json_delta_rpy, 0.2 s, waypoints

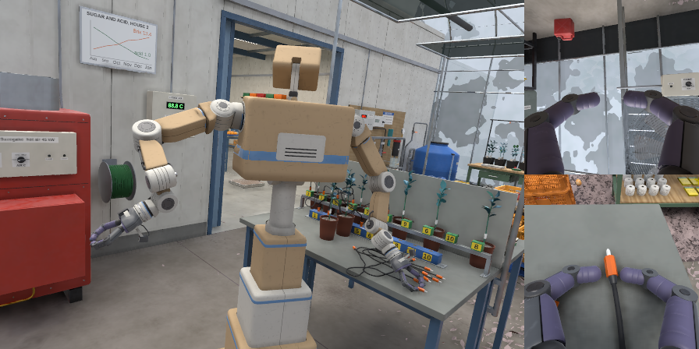R -324 -471 2, -77 -28 -57, -34 94 0, 19, tips 0 -19 129, 0 17 129. L -277 681 211, -18 84 -51, -98 -21 0, 25, tips 0 21 130, 0 -20 131. Base. Camera -1285 517 625, 94 -30 -18, -29 -95 9

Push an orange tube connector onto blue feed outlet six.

{"right": {"position": {"x": 0.1, "y": 0.0, "z": -0.3}, "grip": 0.00, "thumb": {"thumb_x": 0.0, "thumb_y": 16.0, "thumb_z": -9.0}, "index": {"index_x": 0.0, "index_y": -24.0, "index_z": -15.0}}, "left": {"position": {"x": 0.1, "y": -0.1, "z": 0.1}, "rotation": {"roll": 0.0, "pitch": 0.1, "yaw": 0.0}, "thumb": {"thumb_x": 0.0, "thumb_y": 0.1, "thumb_z": 0.2}, "index": {"index_x": 0.0, "index_y": -0.7, "index_z": -0.1}}, "base": {"forward": -0.1, "left": 0.0, "turn_left": 0.0}}
